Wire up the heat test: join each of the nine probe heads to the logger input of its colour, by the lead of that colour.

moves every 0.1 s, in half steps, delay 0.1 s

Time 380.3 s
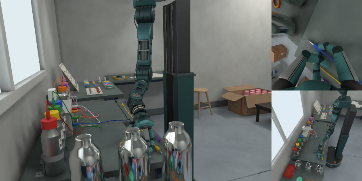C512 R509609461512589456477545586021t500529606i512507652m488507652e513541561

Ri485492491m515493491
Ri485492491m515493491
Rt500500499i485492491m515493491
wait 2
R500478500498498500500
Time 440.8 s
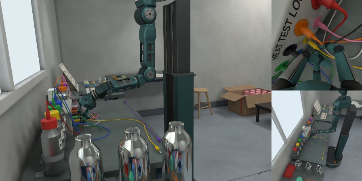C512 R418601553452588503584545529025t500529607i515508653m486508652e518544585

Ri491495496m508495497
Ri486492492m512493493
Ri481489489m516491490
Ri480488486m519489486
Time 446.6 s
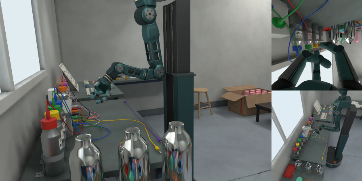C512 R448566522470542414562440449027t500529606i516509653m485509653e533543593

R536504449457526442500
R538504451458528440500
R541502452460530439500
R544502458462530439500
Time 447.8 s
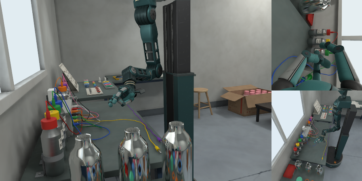C512 R477568498450532420428432518027t500529607i516509653m485509653e530542602

R562502474486528427500
R562506474488528427500
R561508472492528428500
R560514473496528427500
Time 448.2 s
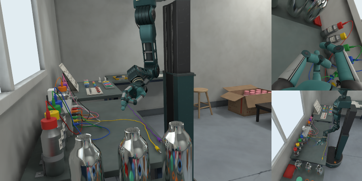C512 R491569492455551426411479540027t500529606i516509653m485509653e526542602

R558522475500528426500
R556530475507528427500
R552536476511528428500
R548544477515530429500
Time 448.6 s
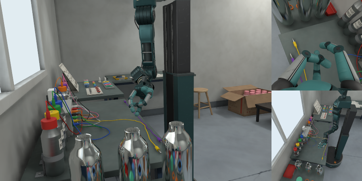C512 R502575487471570434420519556027t500529607i516509653m485509653e523543599

R546550478520532432500
R542554476520534434500
R540558475521532438500
R534560476519528447500
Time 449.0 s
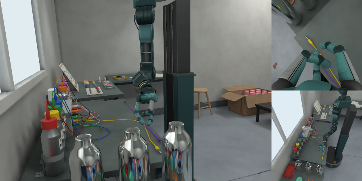C512 R513588481499587450457544578027t500529607i516509653m485509653e519544588

R526560478514524460500
R515550484509516476500
R507534492
R501518496502502498500
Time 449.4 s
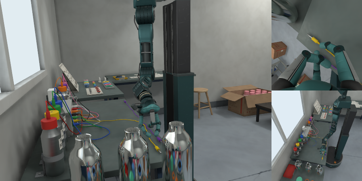C512 R517598478512589456476546586027t500529606i516509653m485509653e518544582

R500508500
hold
hold
R500500500
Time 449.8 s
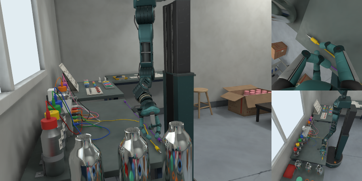C512 R517599478512589456477545586027t500529607i516509653m485509653e518544582

hold
hold
R511512483500504500500
R520524469500508500500
R516528470
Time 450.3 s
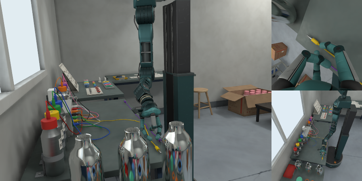C512 R519602475511589456479545587027t500529606i516509653m485509653e518544579

R509526477
R505522485
R502518491
R499514496
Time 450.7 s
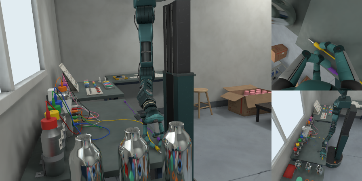C512 R520607471510589456480545587027t500529607i516509653m485509653e518544574

R500512498
R500508498
hold
hold
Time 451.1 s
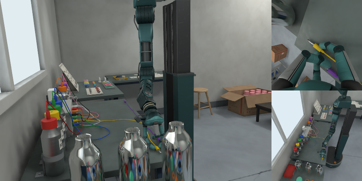C512 R520608470510589456480545587026t500529607i515509652m485509652e517543573

Ri491495499m509495499
Ri481489489m519489489
hold
R502504500i484492489m516492489
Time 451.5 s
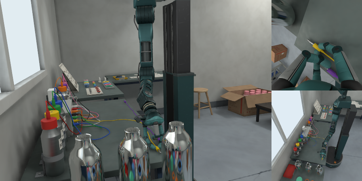C512 R520609470510589456480545587021t500529606i512507652m488507652e517543573

Ri485492490m515492490
Ri485492491m514493491
Ri485492491m514493492
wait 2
R502478500498498500500
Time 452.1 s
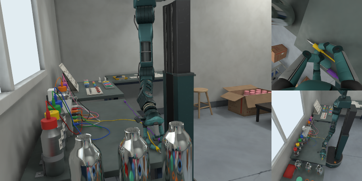C512 R520609470510589456479545587021t500529606i512507651m488507651e517543573

R502452498496496501500
R490424494495494507500
R478406493494492518500
R458392485491488535500
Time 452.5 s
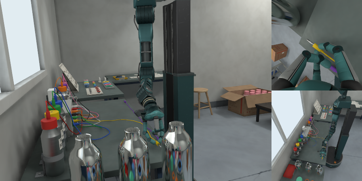C512 R519597469508588454475547585021t500529606i512507651m488507651e518544576

R440388478488486548500
R427388473489484560500
R420392472490482568500
R416396473495484571500
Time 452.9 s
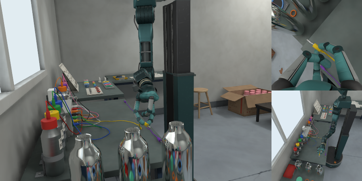C512 R505573465481583447449538577021t500529606i512507651m488507651e517543573

R411398477499488572500
R405402480506492572500
R402410483514494573500
R394422484524496571500
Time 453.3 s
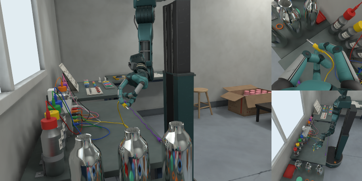C512 R484551461446564446431503572021t500529606i512507651m488507651e514541562

R386436484533496568500
R382454485547494563500
R382474487555494555500
R388492492564492547500
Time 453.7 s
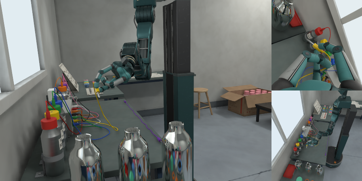C512 R459538458421546459439451562021t500529607i512507651m488507651e508534547

R392504495568490538500
R395508498570486530500
R400510501570484521500
R408514502562482513500
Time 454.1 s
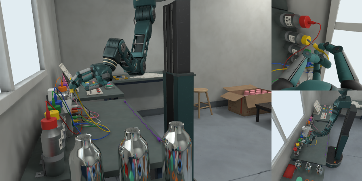C512 R436539459413541473453415522021t500529606i512507651m488507651e498523533

R422518501548484506500
R447520501529490502500
R469520499513496501500
R485512499504498501500
